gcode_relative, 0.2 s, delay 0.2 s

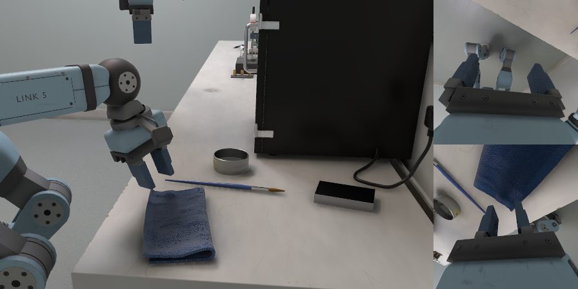R 514 -437 53, 31 2 -95, -77 -59 -26, 34. L 505 -79 247, 0 0 -100, 0 -100 0, 94. Camera 505 -1160 377, 15 92 -35, 99 -16 1

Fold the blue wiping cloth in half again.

T1 G91 G1 X6.3 Y0.4 Z-2.3 A-3.9 B5.7 C12.2 S40.9
T2 G91 G1 X0.0 Y0.1 Z0.0
